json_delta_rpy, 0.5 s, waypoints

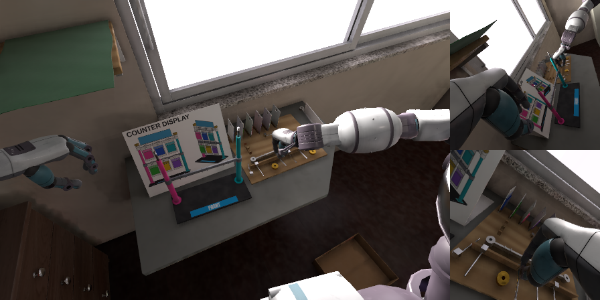R 705 -41 81, 4 1 -100, 99 13 4, 0, tips 21 42 153, 24 71 155, 9 55 80. L 508 583 419, 15 -14 -98, -69 70 -20, 24, tips 21 -35 153, 30 -80 155, 6 -80 155. Base. Camera 132 279 865, 63 -9 -77, -21 -98 -5

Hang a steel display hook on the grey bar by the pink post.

{"right": {"position": {"x": -79.6, "y": 81.2, "z": 54.8}, "rotation": {"roll": -0.2, "pitch": 0.8, "yaw": -1.0}, "thumb": {"thumb_x": 2.0, "thumb_y": 6.0, "thumb_z": -2.0}, "index": {"index_x": 0.9, "index_y": -7.8, "index_z": -2.4}, "middle": {"middle_x": 0.0, "middle_y": 0.0, "middle_z": -0.2}}, "left": {"position": {"x": -0.2, "y": 0.7, "z": 0.0}, "thumb": {"thumb_x": 0.4, "thumb_y": 0.2, "thumb_z": -0.3}, "index": {"index_x": 0.0, "index_y": -0.3, "index_z": 0.0}, "middle": {"middle_x": 0.0, "middle_y": 0.1, "middle_z": 0.0}}, "base": {"forward": 0.0, "left": -0.1, "turn_left": 0.0}}
